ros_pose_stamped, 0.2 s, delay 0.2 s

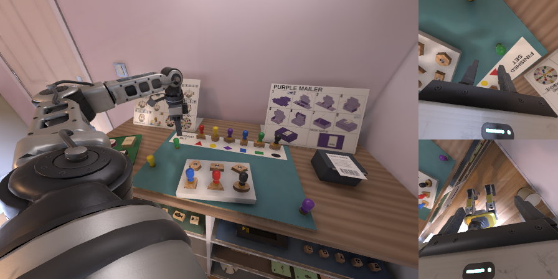R 301 -160 394, 0 0 -100, 0 -100 0, 110. L 329 543 131, 0 -1 -100, 50 87 -1, 43. Base. Head 50 35. Camera 97 67 440, 53 63 -57, 76 -64 0
right_pose: {position: {x: 0.3012, y: -0.1603, z: 0.3937}, orientation: {x: -1.000, y: 0.000, z: 0.000, w: 0.000}}
right_gripper: {position: 0.1100}
left_pose: {position: {x: 0.3293, y: 0.5430, z: 0.1312}, orientation: {x: 0.259, y: 0.966, z: -0.005, w: 0.001}}
left_gripper: {position: 0.0433}
base: {forward: 0.0000, left: 0.0000, turn_left: 0.000}
head: {pan: 0.871, tilt: 0.611}

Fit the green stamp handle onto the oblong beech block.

right_pose: {position: {x: 0.3013, y: -0.1603, z: 0.3937}, orientation: {x: -1.000, y: 0.000, z: 0.000, w: 0.000}}
left_pose: {position: {x: 0.3253, y: 0.5817, z: 0.0948}, orientation: {x: 0.090, y: 0.996, z: 0.000, w: 0.001}}
base: {forward: 0.0001, left: 0.0001, turn_left: 0.000}
